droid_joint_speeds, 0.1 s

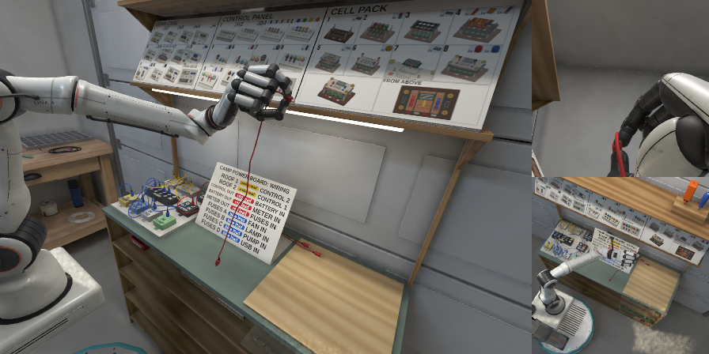R joints 29 4 102 80 -88 -3, 511 -498 609, 32 -95 -9, -44 -22 87, 0, tips 24 52 154, 27 79 157, 9 64 89, -15 61 79, -31 59 72. Torso joints 489. Base. Camera 6 -764 662, 77 49 -40, 56 -83 6

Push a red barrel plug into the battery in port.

[-0.51, -0.39, 0.44, 0.49, -0.38, 0.32, 1.00, 0.000, 0.000, 0.000, 0.000, 0.000, 0.000, 0.000, 0.000, 0.000, 0.000, 0.000, 0.000, 0.000, 0.000, 0.000, 0.000, 0.000, 0.000, 0.00]
